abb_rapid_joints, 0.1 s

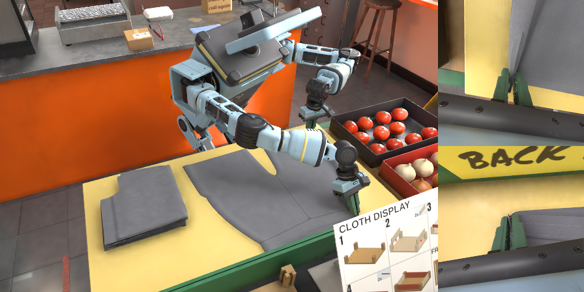R joints 122 12 -99 49 -109 65 -122, 767 -151 822, 47 -11 -88, -23 -97 0, 6. L joints 118 35 -89 123 86 -91 64, 410 114 829, 0 0 -100, -40 -92 -1, 9. Torso joints 322. Base. Camera 977 -957 1702, -57 52 -64, 69 72 -3
T_ROB_R: MoveAbsJ [121.6,11.6,-99.3,49.3,-108.7,65.1,-122.4], vmax, fine, tool0;
T_ROB_R: g_MoveTo 5.7;
T_ROB_L: MoveAbsJ [118.4,35.2,-88.8,123.0,86.1,-91.1,64.3], vmax, fine, tool0;
T_ROB_L: g_MoveTo 9.5;
Set_torso [322.5];
Set_base [0.0,0.0,0.0];

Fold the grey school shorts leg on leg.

T_ROB_R: MoveAbsJ [122.6,11.7,-99.1,49.5,-108.3,66.5,-121.8], vmax, fine, tool0;
T_ROB_R: g_MoveTo 0.0;
T_ROB_L: MoveAbsJ [122.2,33.7,-87.2,122.9,90.8,-92.7,65.7], vmax, fine, tool0;
T_ROB_L: g_MoveTo 4.9;
Set_base [-0.1,-0.2,0.0];
